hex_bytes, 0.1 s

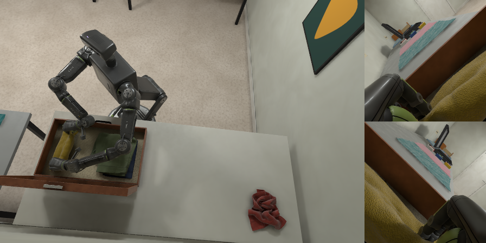R -625 1470 596, -32 95 2, -94 -32 -9, 8, tips 11 27 124, 22 49 125, 3 51 127, -12 47 121, -28 88 110. L -646 1468 374, -32 95 3, 92 32 -21, 6, tips 24 -30 124, 22 -53 126, 6 -49 126, -12 -47 122, -28 -49 109. Base. Camera 1516, 9 90 44, 99 -10 0

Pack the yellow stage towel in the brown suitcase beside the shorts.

80A7BC7F187C80A7FDFFF8008008008008008008008008008008008008008008008058447F178380E800FF9800800800800800800800800800800800800800800800800800800
